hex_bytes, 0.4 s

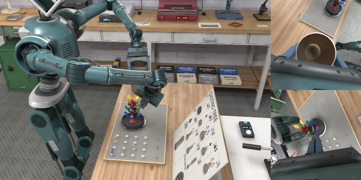R 16 701 1021, -29 86 42, 84 44 -33, 3. L 5 718 1412, 7 83 -56, -99 0 -14, 99. Base. Camera 866, -1 52 85, 100 2 0

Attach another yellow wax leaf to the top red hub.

940707865963846947FFF80080080080080080037D800800800
